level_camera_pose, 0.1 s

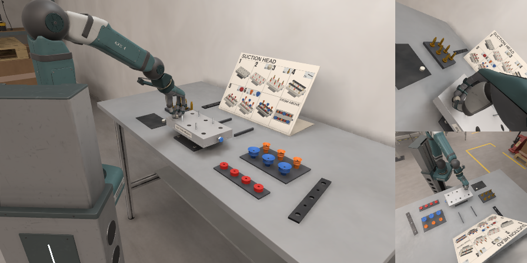R -88 419 1046, 0 100 0, 66 0 76, 7, tips 15 35 124, 24 58 125, 6 58 125. Base. Camera 511, 0 43 90, 100 1 0
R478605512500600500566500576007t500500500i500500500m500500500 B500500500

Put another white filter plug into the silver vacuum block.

R478606512500600500566500575000t500506498i499497499m500496498
